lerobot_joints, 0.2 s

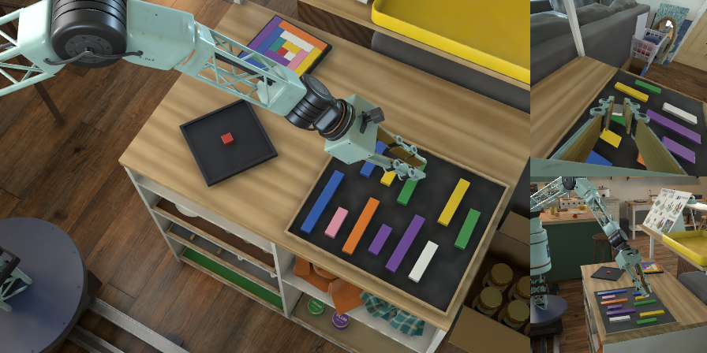R joints 54 64 74 70 -11 -60, 677 -1004 869, 26 -68 -68, -93 -36 0, 23. Torso joints 151. Base. Camera -67 -1173 2293, 35 29 -89, 51 -86 -8
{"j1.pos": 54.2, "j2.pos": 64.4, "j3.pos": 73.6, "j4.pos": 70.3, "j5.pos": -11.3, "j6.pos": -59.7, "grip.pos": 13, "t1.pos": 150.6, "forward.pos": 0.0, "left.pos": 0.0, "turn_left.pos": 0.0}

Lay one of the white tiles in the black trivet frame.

{"j1.pos": 54.2, "j2.pos": 62.2, "j3.pos": 78.7, "j4.pos": 54.6, "j5.pos": -11.3, "j6.pos": -45.2, "grip.pos": 10, "t1.pos": 150.6, "forward.pos": 0.0, "left.pos": -0.1, "turn_left.pos": 0.0}
